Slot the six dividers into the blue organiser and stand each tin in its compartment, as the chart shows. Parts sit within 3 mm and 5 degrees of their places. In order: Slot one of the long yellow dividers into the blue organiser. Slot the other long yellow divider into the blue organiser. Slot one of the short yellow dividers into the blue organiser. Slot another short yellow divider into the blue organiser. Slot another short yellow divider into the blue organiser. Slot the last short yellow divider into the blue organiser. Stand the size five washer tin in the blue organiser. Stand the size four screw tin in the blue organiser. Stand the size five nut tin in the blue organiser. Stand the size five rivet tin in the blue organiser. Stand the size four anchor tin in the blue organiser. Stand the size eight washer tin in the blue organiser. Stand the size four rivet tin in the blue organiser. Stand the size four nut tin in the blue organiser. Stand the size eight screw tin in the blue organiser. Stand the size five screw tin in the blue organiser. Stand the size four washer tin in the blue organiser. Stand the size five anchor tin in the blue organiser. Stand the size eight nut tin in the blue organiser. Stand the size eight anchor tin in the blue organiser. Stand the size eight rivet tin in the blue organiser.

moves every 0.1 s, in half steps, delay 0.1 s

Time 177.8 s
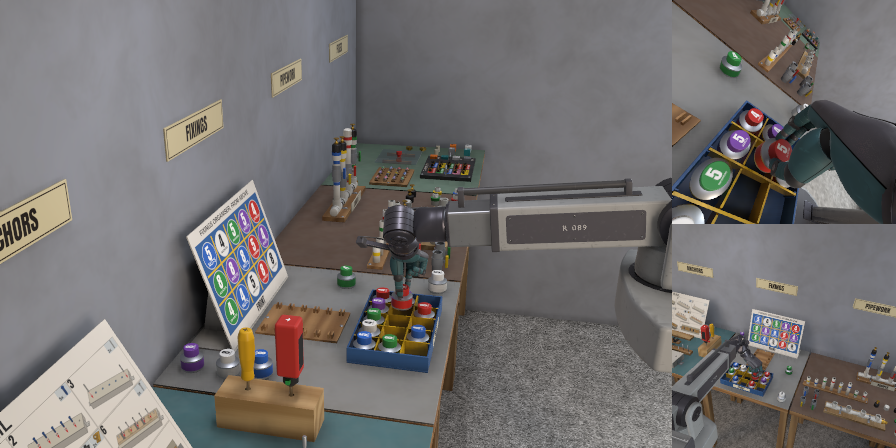C521 R535683622501600501531499595025t515527622i523566623m506567623r492529565l483531556e554630589

R498506500
R498512500500502498500
R498516500
R498518502
R498522502
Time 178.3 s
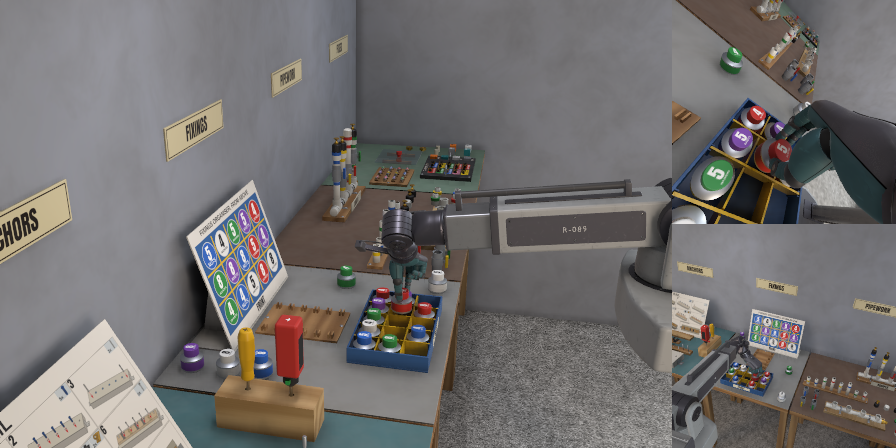C521 R535685622502600501531499595025t515527622i523566623m506567623r492529565l483531556e553631589

R500526502
R500528500
R500526500
R498520500
R498512502
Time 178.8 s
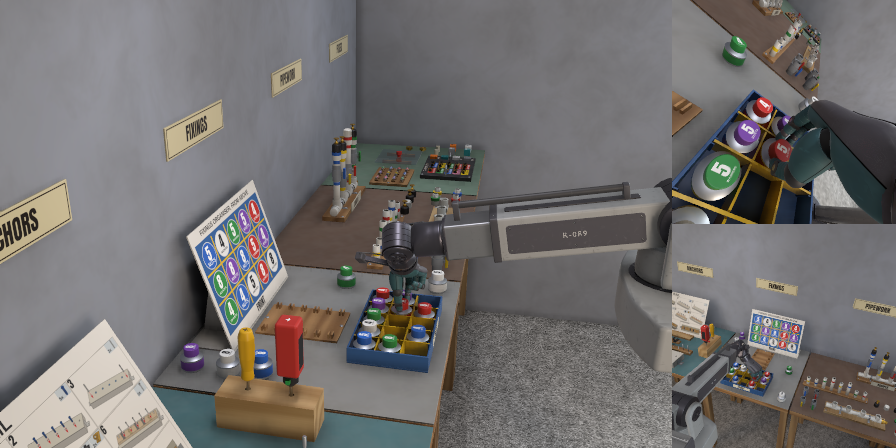C521 R535692621502600501531499595025t515527622i523566623m506567623r492529565l483531556e553637589

R498506502
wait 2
Rt500507498i500496499m500496499r500500499
R500500502t499500500i500499500m500499500r500500499
Rt500499500i500501500m500501500r499500500
Rr499500500
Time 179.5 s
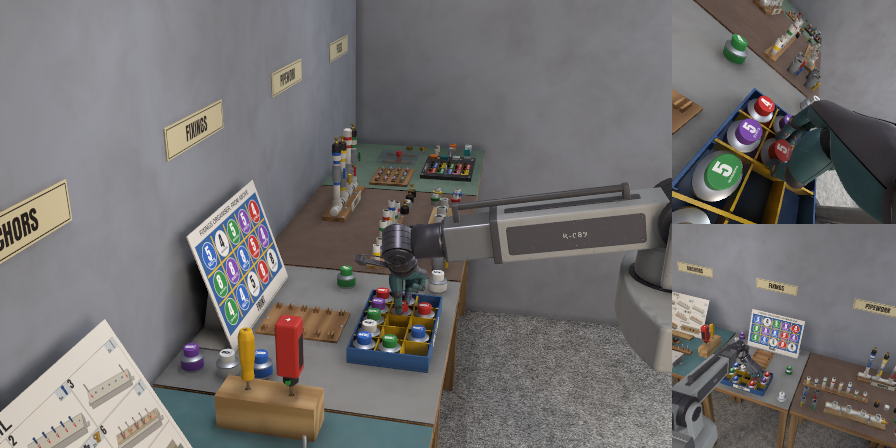C521 R535693622502600501531499595027t515525622i524567623m506567623r492529565l483531556e553638589

Rt500500499i500501500m500501500r500500499
R498498500t500499500i500502500m500502500r500500499
R498488500t500497500i500503500m500503500
R498476502t500499500i500502500m500502500
R497468505t500498500i500503500m500503500r500500503l500500505
R493464514r500501506
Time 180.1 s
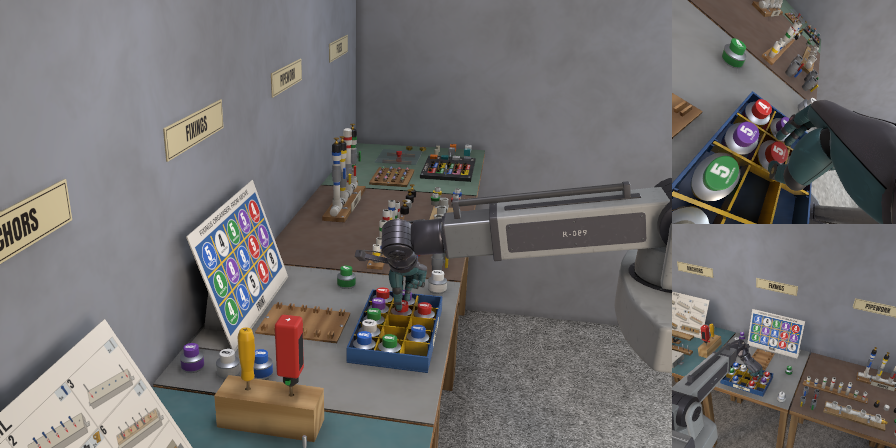C521 R535690622502600501531499595033t515523622i524570623m506571623r492528565l483531557e553636589

R479470537500502500500i500502500l499500509
R464480561500506500500l499500504
R453490578500512500500i500501500r500501503l500500506
R451498584500514500500r500501503l500500505
R450500589500516500500r499501503
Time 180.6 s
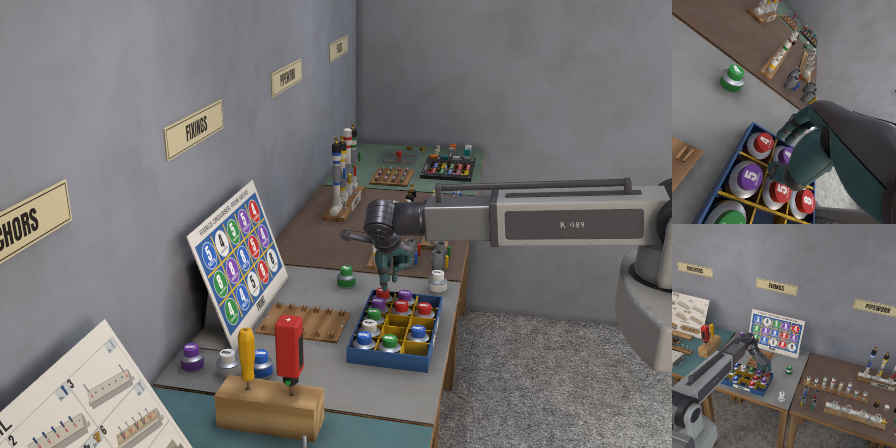C521 R527684635502600500537499593036t515522622i524573623m506573623r492530573l482531566e545631599

R450500589500516502500r499501503l500501502
R451500586502514502500r499501503l501501502
R451500584502514502500l501501502
R451502586502516502500r500500501
R453506584500514500500
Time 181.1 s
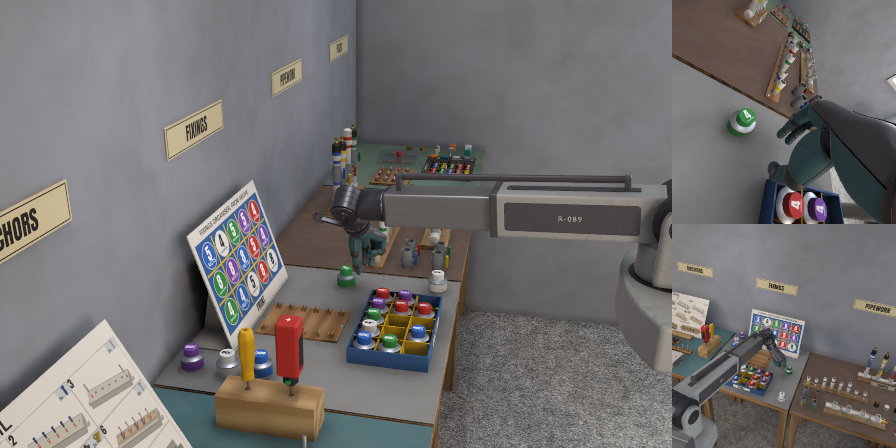C521 R513684659501600500550499586036t515522622i524573623m506573623r491531578l482532570e526631621

R458512572500510500500l500501501
R467516556
R481518533502502502500
R493518514
R498512502
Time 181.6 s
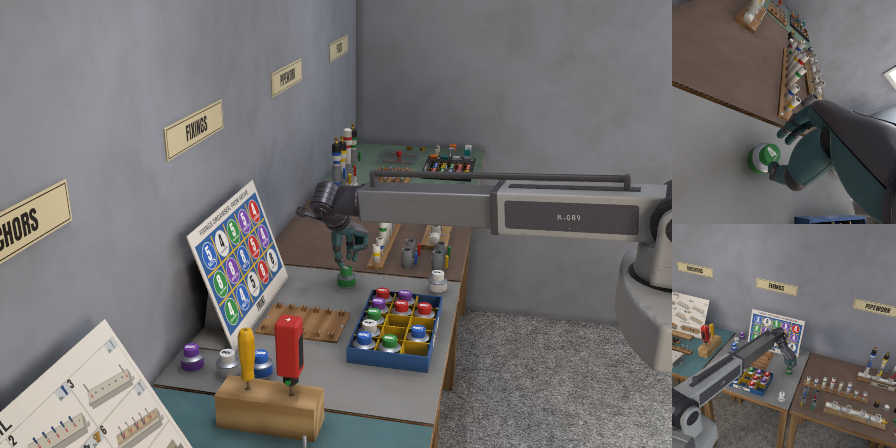C521 R504688673501600500556499583036t515522622i524573623m506573623r491531578l482532570e514634637

hold
hold
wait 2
R500508502
R500516502t500501500m500498500
R500524502t500505500i500497500m500494500
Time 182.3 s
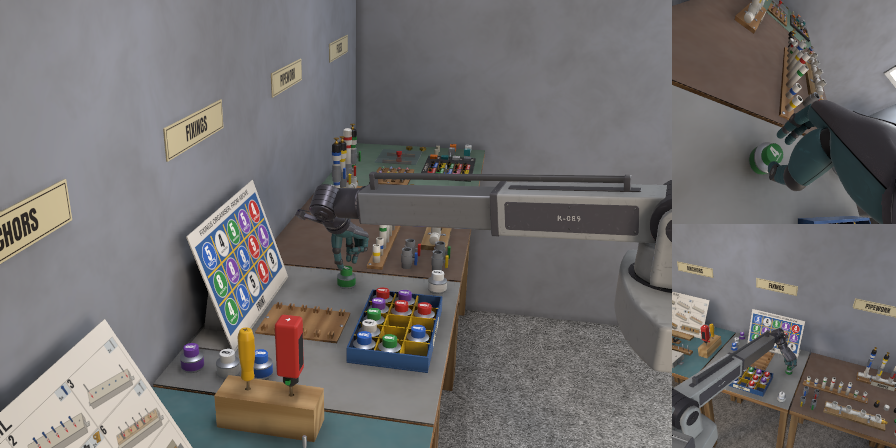C521 R504689673501600501556499583036t515522622i524573623m506573623r491531578l482532570e514636638

R500526500
R500518500t500504500i500497500m500495500
R500510500t500499500i500497500m500499500
Ri500497500
Ri500497500
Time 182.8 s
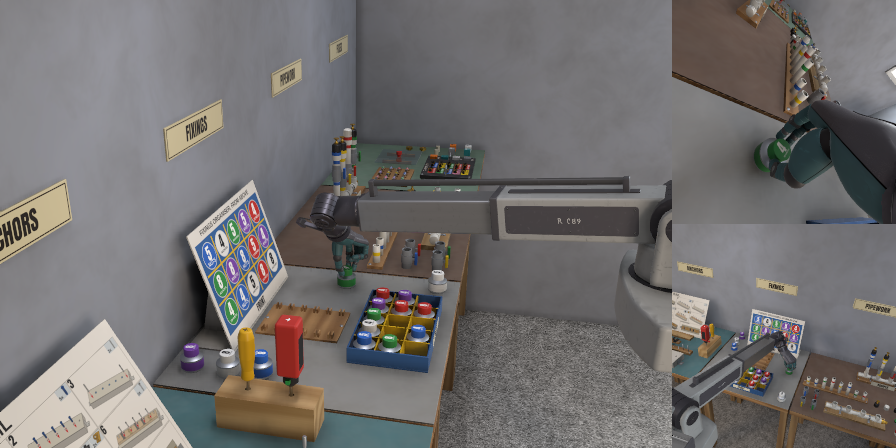C521 R504694674501600501556499583028t515525622i524569623m506568623r491531578l482532570e514640638

Ri500496500
Ri500498500
Rt501506499m500496499r500500499l501500500
Rt501510498i499498499m500495498r500499496l501499496
Rt501508499l502499496
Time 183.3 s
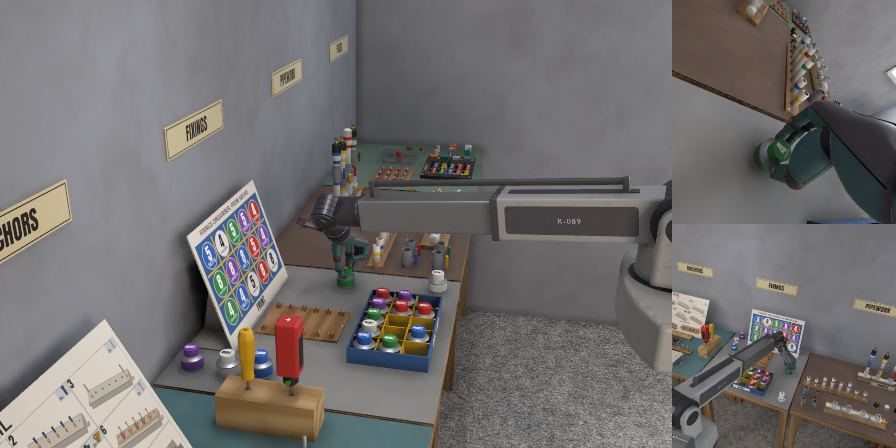C521 R504695673501600501556499583028t515524622i524567623m506567623r491531578l482532570e514641638

R500498500t501508498i499497499r500499496l502499496
R500492500t501509498i500496500m500495499r500499496l502500496
R500480500i500495499r500499496l501499496
R498464502t501510497i499494499m500494498r500499496l501499496
R498444502t501511497i499494499m500493498r500499496l501499496
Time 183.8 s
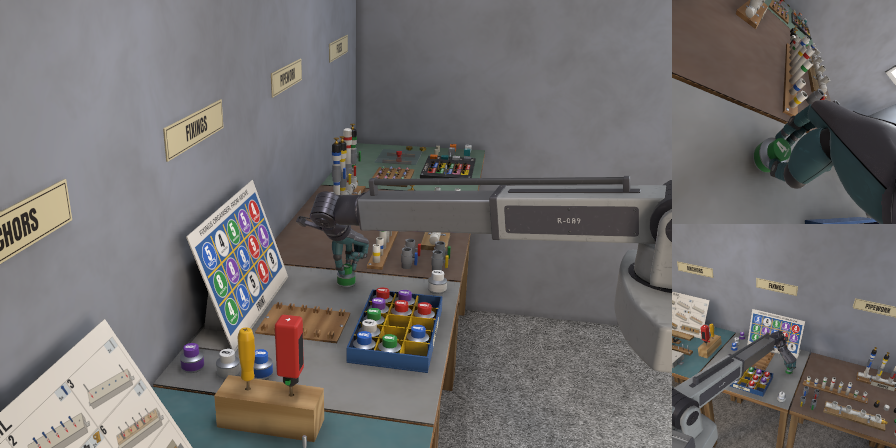C521 R504693673501600501556499583026t515526622i524567623m506566623r491530573l483531563e514639638

R502430498r500499496
R505434485t501512497i499493499m500493498r500499496
R511452465500498500500t501514496m500492497r500499496l500501499
R521470436500494500500t501516495i499492498r500500496l500501499
R530484412500490500500l500501499
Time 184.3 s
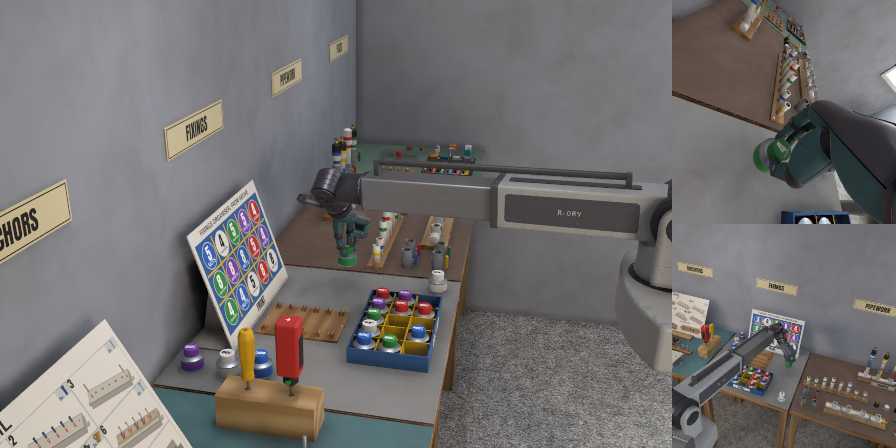C521 R506677670501600501555499583025t515526622i524566623m506565623r492528568l484530558e516625634

R534492401500486498500r500500497
R533496399500484498500
R533500399498482500500
R535500398498480500500
R536500400500480498500
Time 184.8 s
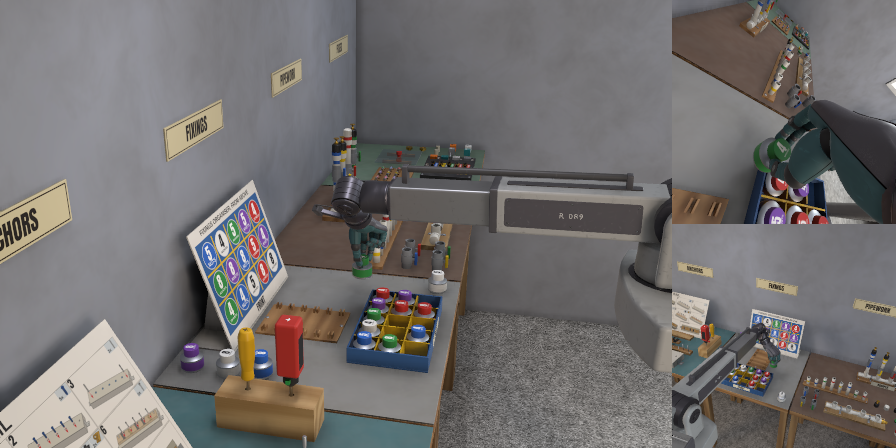C521 R515675644500600501544499590025t515526622i524566623m506565623r492528565l483531557e530623609

R534500401500482498500
R533500399498482500500
R533500399498482500500
R534500401498480498500
R534500401498480498500
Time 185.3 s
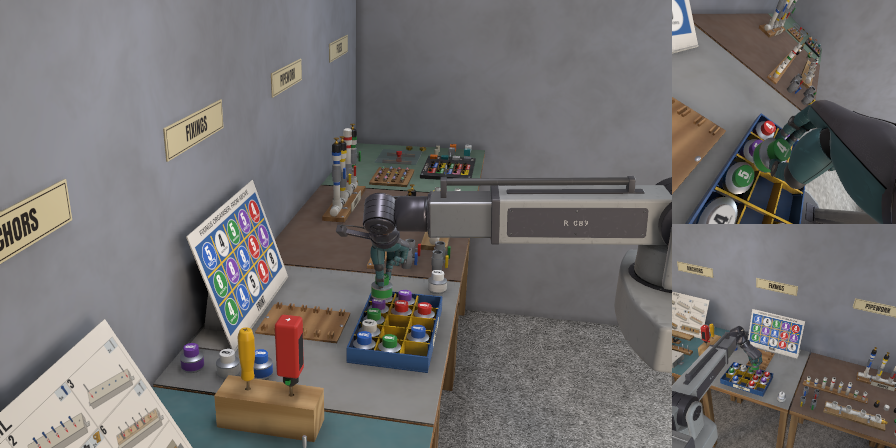C521 R525675616500600501527499596025t515526622i524566623m506565623r492528565l483531557e546623584

R534502401498482498500
R534502401498482498500
R532504403498486500500
R530510410498490500500
R520520432498494498500
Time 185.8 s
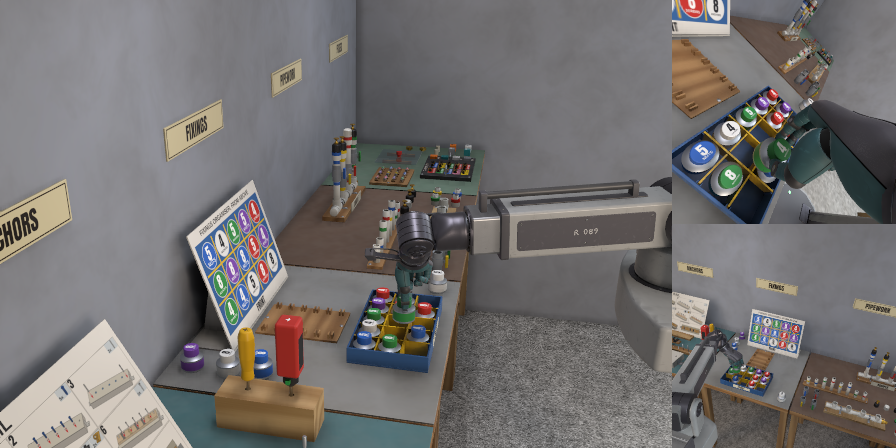C521 R535675589500600501510499599025t515526622i524566623m506565623r492528565l483531557e561623562

R513528458
R504532481
R499528496
R498516502
hold
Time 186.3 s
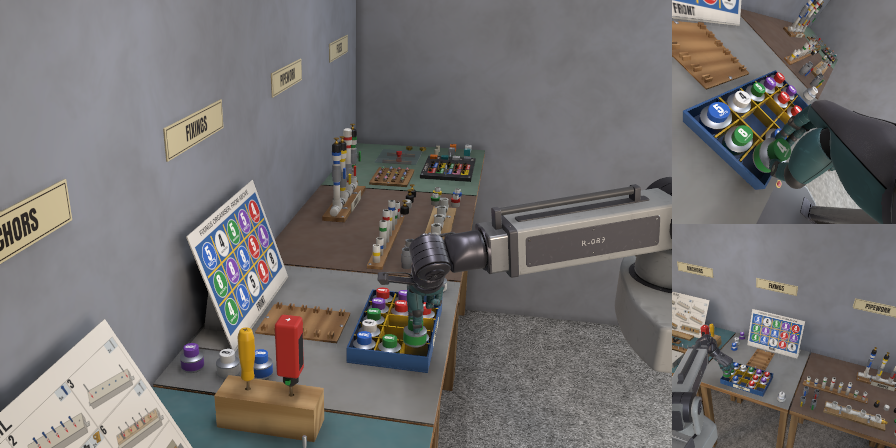C521 R539682578501600501508499600025t515526622i524566623m506565623r492528565l483531557e564629553

hold
hold
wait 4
R500506502502502500500
R500512502503504497500
R500516500502504498500
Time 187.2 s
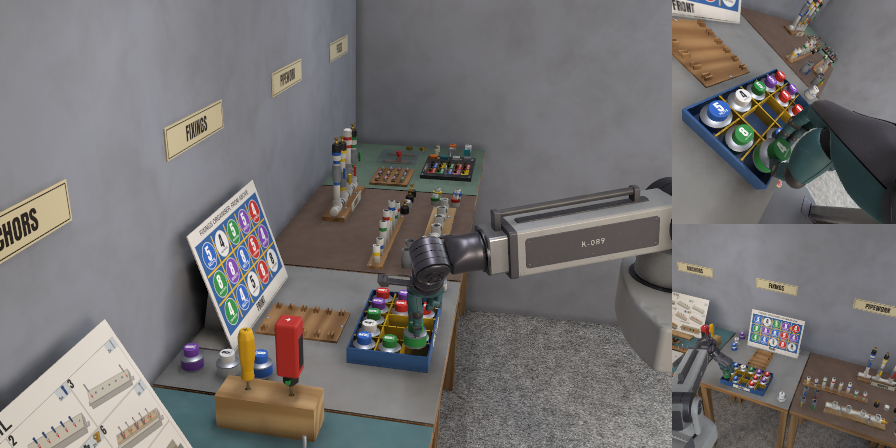C521 R539683579501600501508499600025t515526622i524566623m506565623r492528565l483531557e564629553

R498518500
R498522502
R498526502
R498528502
R498526502
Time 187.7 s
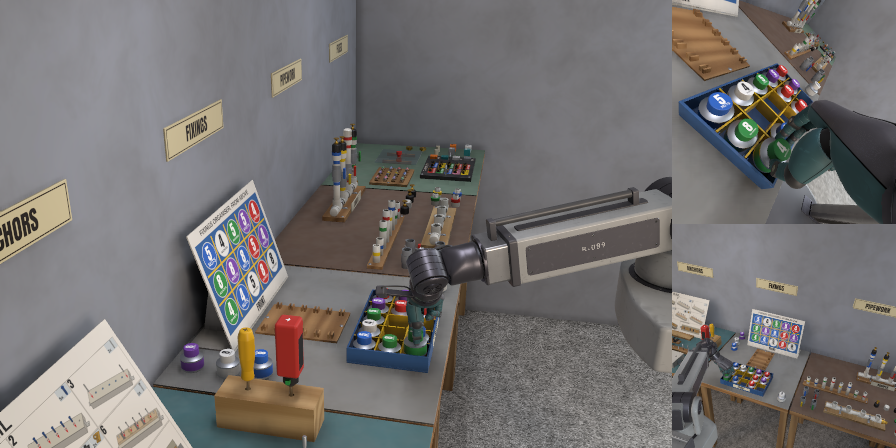C521 R539689578502600502510498599025t515526622i524566623m506565623r492528565l483531557e563634553

R500520502
R500512502
hold
hold
R498500502
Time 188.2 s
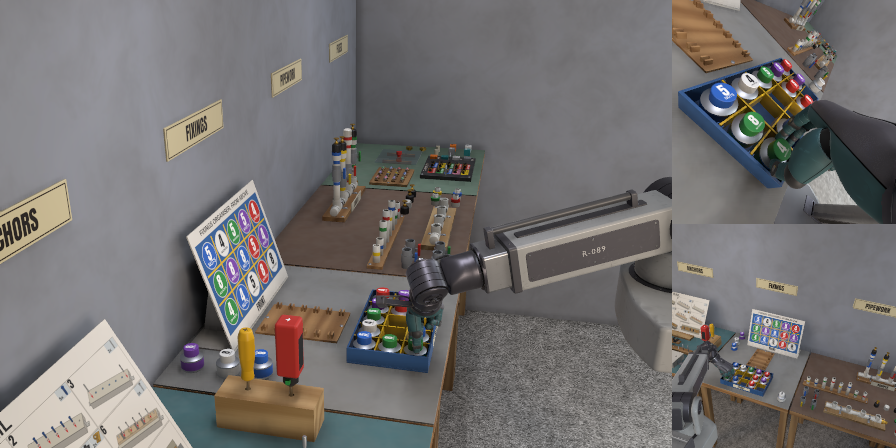C521 R539693578502600502510498599025t515526622i524566623m506565623r492528565l483531557e563638553

hold
Rt502511497i499495499m499493498
Rt501504499i500498500m500498499r500500499
Rt500499500i500501500m500501500r500499500
Rr499500500
Ri500501500m500501500r500500499
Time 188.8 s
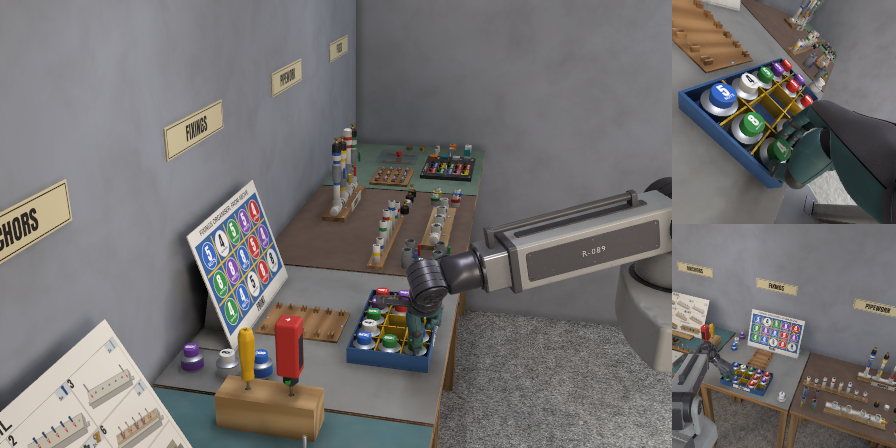C521 R539693579502600502510498599028t515525622i524568623m506567623r492528566l483531557e563638553

Rt500499500i500501500m500501500r500500499
R498496502t500497500i500503500m500503500
R498486502t500496500
R500474502t500499500i500501500r500501503l500500502
R502464508t500499500i500502500m500504500r500501505l500499506
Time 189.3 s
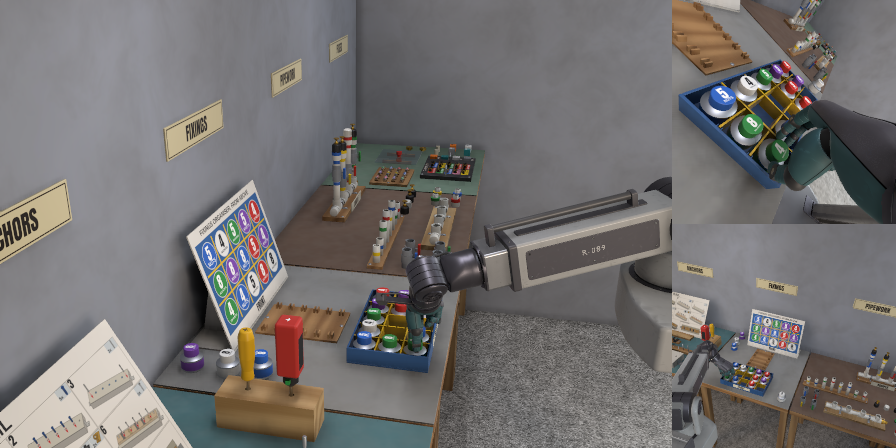C521 R539691579502600502510498599034t515521622i524571623m506570623r492528566l483531557e563637553

R505462522r500501505l499501507
R513472550500504500500t501500500i500502500r499502508l499500505
R522482581500508500500r499502505l499502508
R525490597500510500500r500502505
R526496603500514502500l500501505
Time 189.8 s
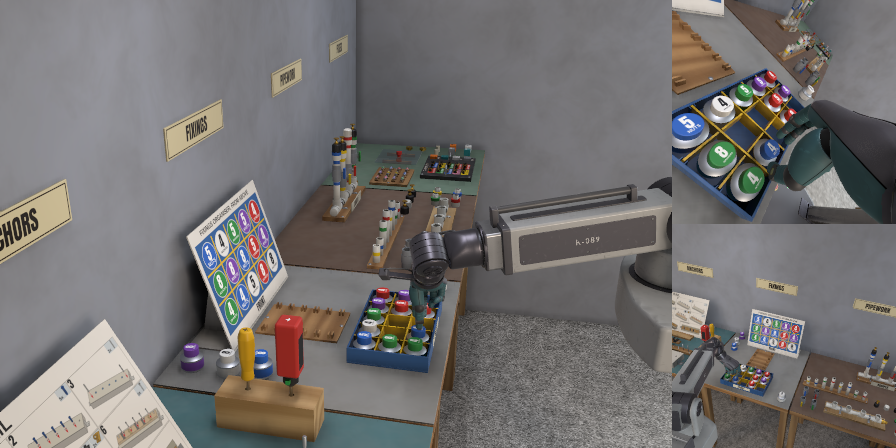C521 R542684591502600501514499599037t515521622i524573623m506573623r491530576l482532567e566630561

R529500604502516500500
R529502604502516500500
R531502604500516500500
R532500601500518500500
R530500602502518500500
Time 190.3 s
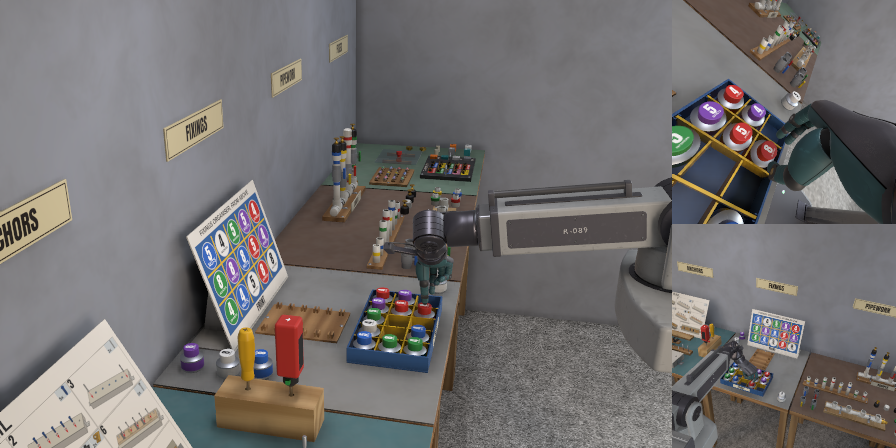C521 R550683619502600500528500596037t515521622i524573623m506573623r492531578l482532570e569630584

R531500604502518500500
R531500604502516500500
R529502604502516500500
R529502604502516502500
R528504600502514500500
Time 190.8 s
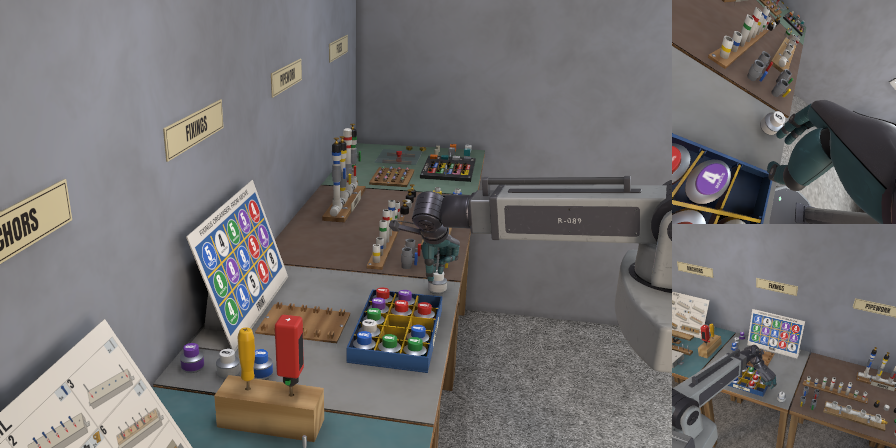C521 R558683646501600500543500591037t515521622i524573623m506573623r492531578l482532570e571630607

R525510589502510500500
R520516573502506500500
R512520546
R505522522
R499514506
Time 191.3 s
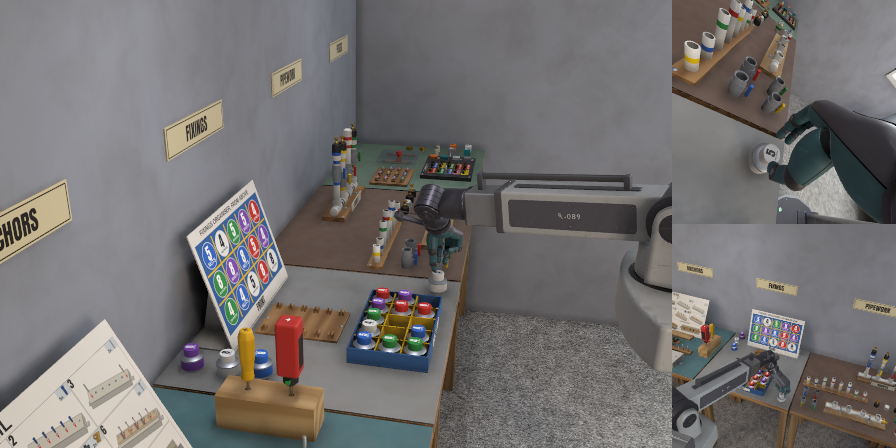C521 R563687665501600500548500588037t515522622i524573623m506573623r492531578l482532570e573632625

hold
hold
hold
hold
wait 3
R500510498
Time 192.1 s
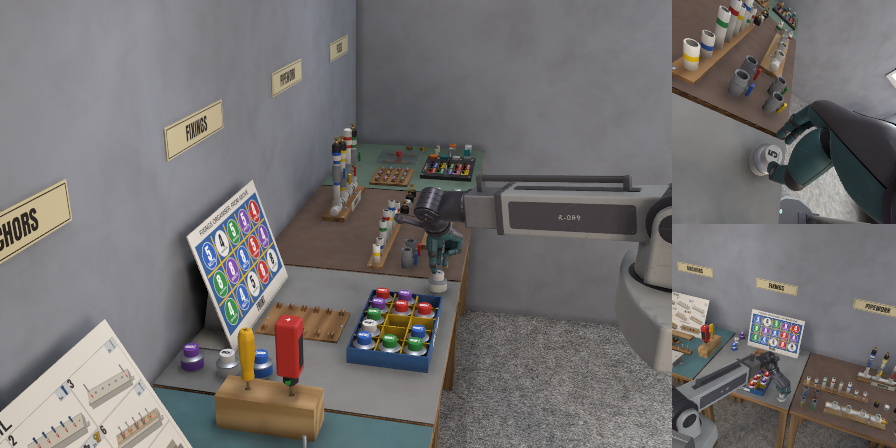C521 R563688665501600500548499588037t515522622i524573623m506573623r492531578l482532570e573634625

R500520498t500502500i499499500m500497499
R500524500t500505500i499495500m500494499
R498524500
R498520500t500504500i500495500m500496500
R498512500t500504500i500496500m500497500
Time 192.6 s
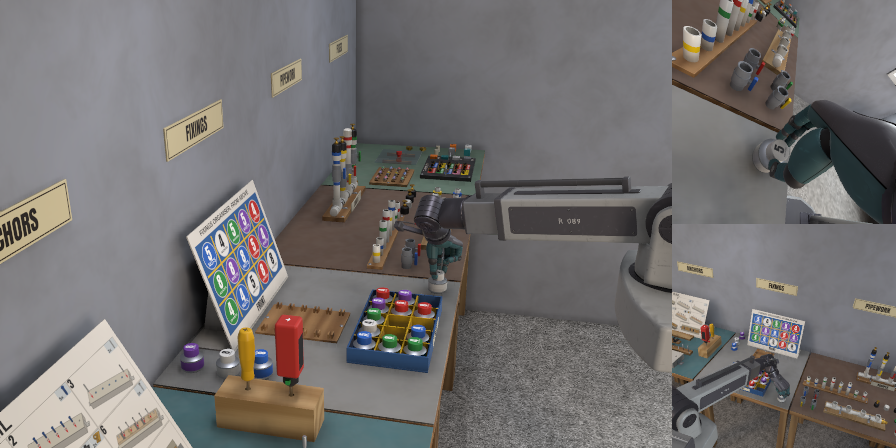C521 R564693665501600500548499588028t515525622i523569623m506568622r492531578l482532570e573638625

Rt500504499i500498500m500499500
Rt501510497i499496499m500496498r500499496l501500497
Rt501515495i499493498m500494497l502499496
Rt501514496r500499496
Rt501514496i499491498m500492498r500499496l501499496
R500496500r500499496l501499496
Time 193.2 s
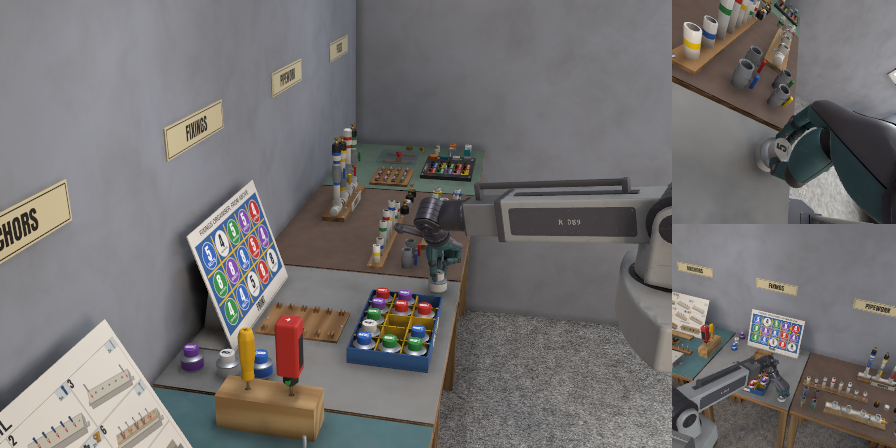C521 R563694665501600500548499588025t515527621i523568623m506568622r492530574l483531566e573639625

R500488500r500499496l501500496
R498476502r500499496l501500496
R498458502r500499496l501500497
R500436500r500499496l500500497
R496432493r500499496
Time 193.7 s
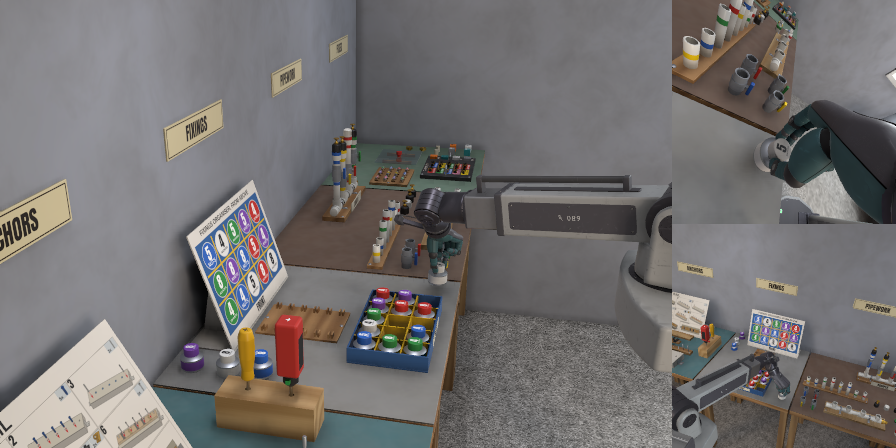C521 R564687665501600500548499588025t515527622i523567623m506567623r492529568l484530559e573634625

R492444481
R485460458r500500497l500501499
R476476427500498500500
R468488409
R467496403498498500500r499501498l501500500
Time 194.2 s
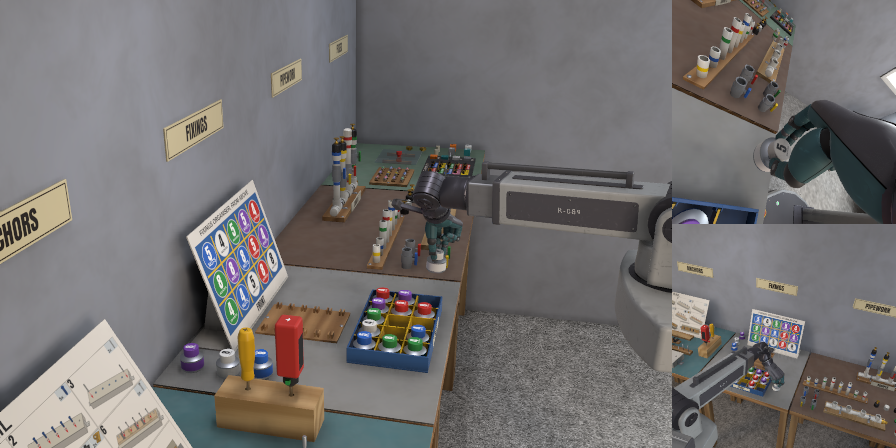C521 R560675653501600501548499588025t515527622i523567623m506567623r492528565l483531557e572623617

R466500401498496500500
R466502401
R466502401498496500500
R466502401498496498500
R469504402498496498500
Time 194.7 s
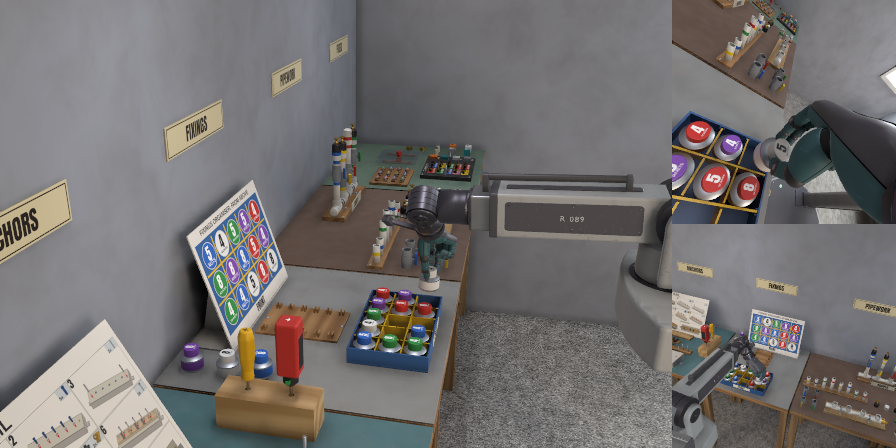C521 R552674626500600501545499589025t515527622i523567623m506567623r492529564l483531556e567623595

R469510406498496500500
R473518422
R480528447
R488532472
R494530491
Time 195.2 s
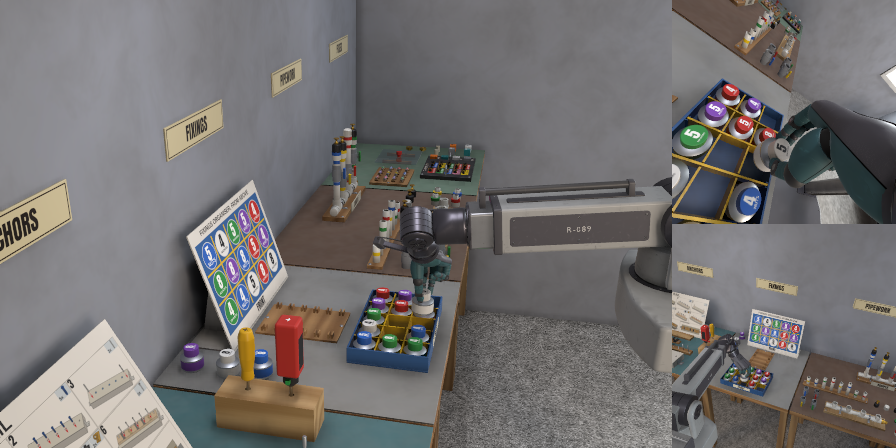C521 R546679606500600501543499590025t515527622i523567623m506567623r492529564l483531556e562626577

R498520500
R500508502
hold
hold
hold
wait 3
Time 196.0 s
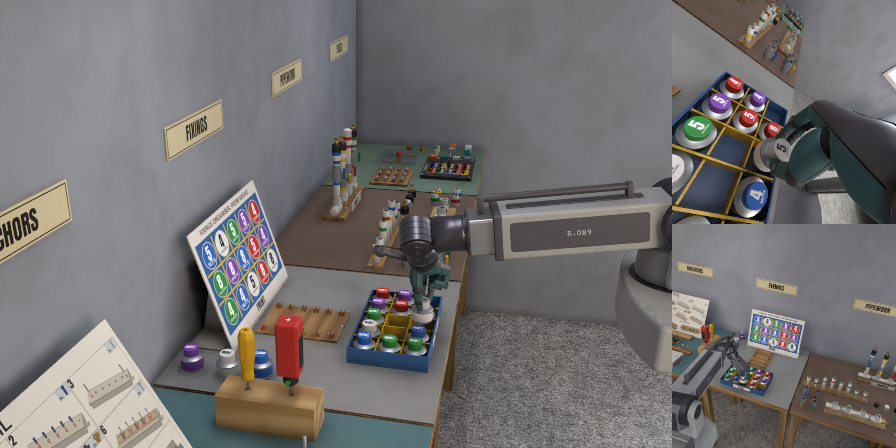C521 R546682605500600500543499590025t515527622i523567623m506567623r492529564l483531556e561629576

R498500502
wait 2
R498506500500496498500
R498514500499494494500
R498518500
R498518500
R500522502t502515496i499492499
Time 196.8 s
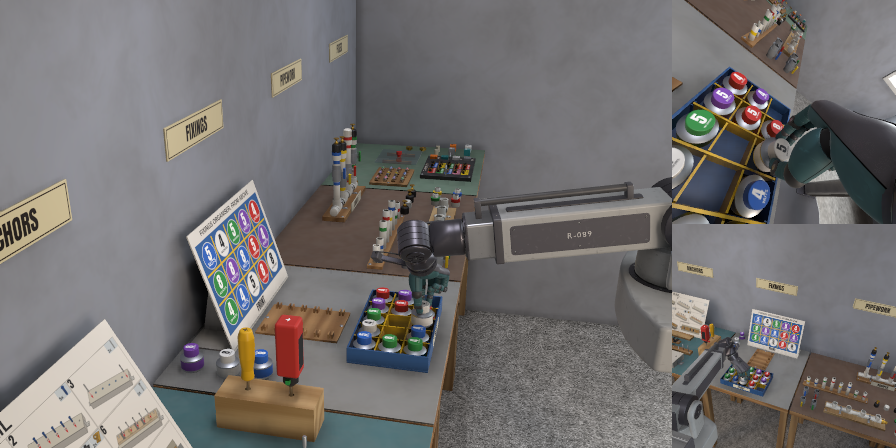C521 R546685605503600500541499591025t515527622i523567623m506567623r492529564l483531556e561631576

R500526502
R498528502
R498526500
R500520500
R500514502
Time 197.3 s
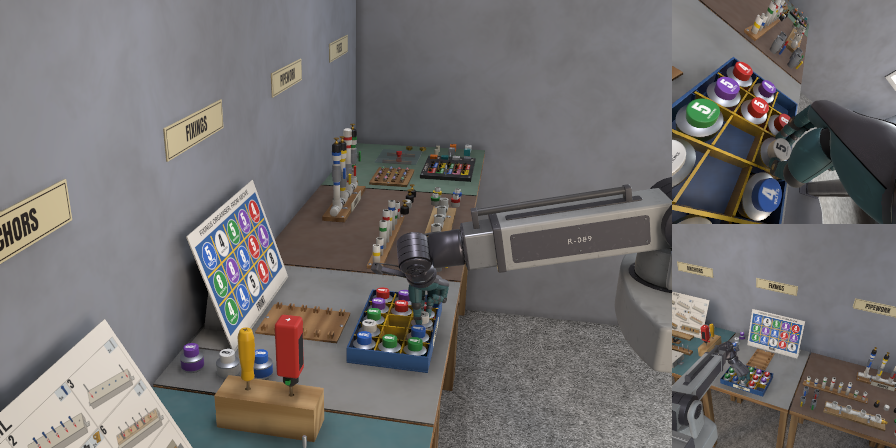C521 R546692605503600500541499591025t516527622i524567623m506567623r492529564l483531556e560637576

R498506502
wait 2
Rt501507498i500496499m500496499r500500499
R498500502t501500500i500501500m500500501r500500499l499500500
Rt500499500m500501500r499500500l499500500
Rr499500500l501500500
Rt500499500i500501500m500501499r500500501l501500500
R498498500m500501500r501500500
R498488500t500496500i500504500m500504500
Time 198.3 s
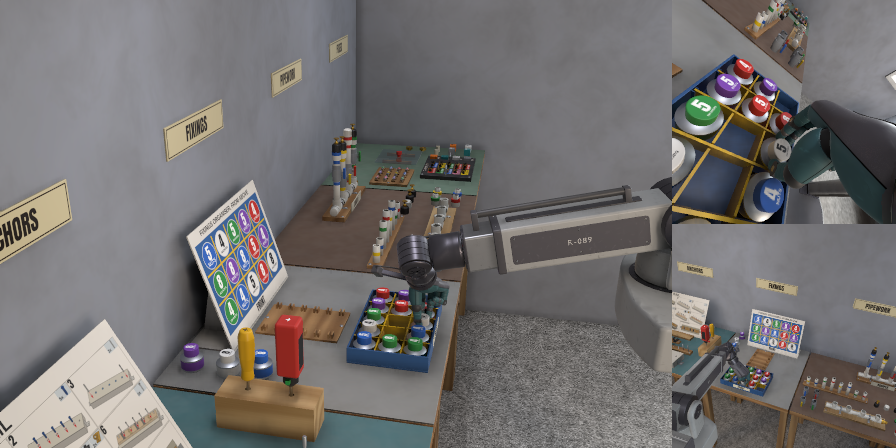C521 R546693605503600500541499591029t516525622i524569623m506569623r491529564l483531556e561638576

R498474500t500499500i500502500m500502500
R494466499t500497500i500504500m500503500r500500503l500499504
R483464496500496500500t500499500r499501506l500499507
R456472487500484500500l500500506
R432482478500470500500l500502509
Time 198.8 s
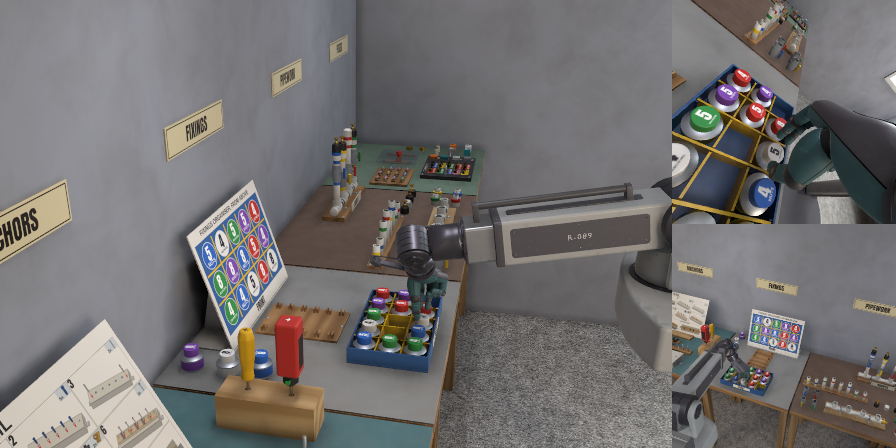C521 R544686604503600500540499592036t515522622i524573623m507573623r492529568l483530560e560632575

R422490472500452502500i500499500r500501503
R424498471500438502500r500501503l500501506
R429500474500432500500r500501503
R434502478498430500500r500501503l500501502
R436502477498428502500l500501502
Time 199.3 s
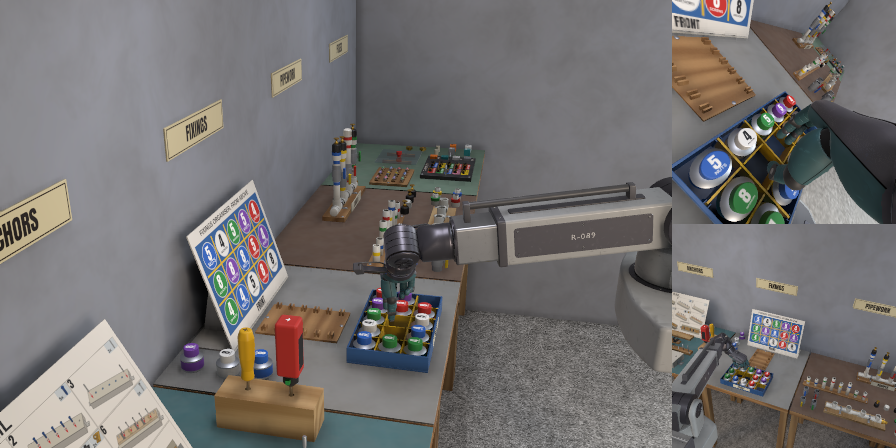C521 R525684597503600502495499600036t515522622i524573623m507573623r492531575l482531568e553630568

R436500477498428502500r500500502
R436500479498430502500
R436502479498430502500l501500501
R438502479498430502500
R436500479498430502500
